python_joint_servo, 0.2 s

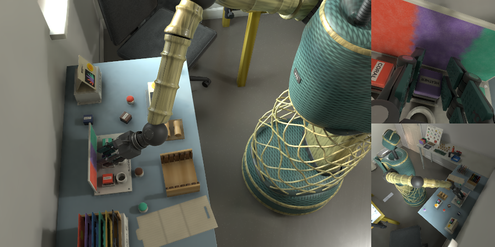R joints 115 -4 41 84 55 50 117, 952 147 61, 83 -5 -56, -6 -100 0, 34. Torso joints 538. Camera 763 769 1240, -9 -51 -85, -98 18 -1
arm.servo_j([2.014, -0.072, 0.723, 1.459, 0.969, 0.876, 2.043])
arm.gripper.move(0.034)
torso.move(0.538)

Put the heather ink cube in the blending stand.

arm.servo_j([2.003, -0.075, 0.720, 1.458, 0.954, 0.880, 2.056])
arm.gripper.move(0.028)
